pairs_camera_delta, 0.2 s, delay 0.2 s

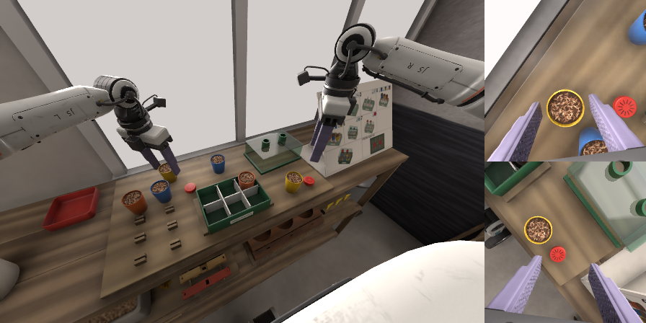R 219 -36 486, 0 75 66, 33 -63 71, 70. L -255 21 540, 5 65 76, 94 22 -25, 70. Base. Camera 1245, 0 -75 -66

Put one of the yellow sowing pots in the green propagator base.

L: position x=+0 y=+0 z=+0 grip=-59
